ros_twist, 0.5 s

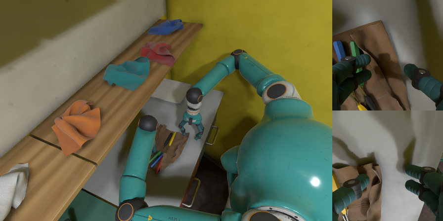R 373 -196 846, 0 16 -99, -100 -10 -1, 48, tips 0 -33 146, 12 32 147, -12 32 147. L 533 -14 891, 28 -12 -95, 88 -37 31, 44, tips 0 31 146, 12 -30 147, -12 -30 146. Base. Camera 173 393 1659, 34 -61 -71, -91 -42 -7

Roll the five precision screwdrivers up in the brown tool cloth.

right_twist: {linear: {x: 0.010, y: 0.006, z: 0.032}, angular: {x: -0.06, y: 0.00, z: -0.03}}
right_gripper: {position: 0.048}
right_thumb: {thumb_x: 0.000, thumb_y: 0.000, thumb_z: 0.000}
right_index: {index_x: 0.000, index_y: 0.000, index_z: 0.000}
right_middle: {middle_x: 0.000, middle_y: 0.000, middle_z: 0.000}
left_twist: {linear: {x: 0.000, y: 0.000, z: 0.000}, angular: {x: 0.00, y: 0.00, z: 0.00}}
left_gripper: {position: 0.044}
left_thumb: {thumb_x: 0.000, thumb_y: 0.000, thumb_z: 0.000}
left_index: {index_x: 0.000, index_y: 0.000, index_z: 0.000}
left_middle: {middle_x: 0.000, middle_y: 0.000, middle_z: 0.000}
cmd_vel: {linear: {x: 0.000, y: 0.000}, angular: {z: 0.000}}
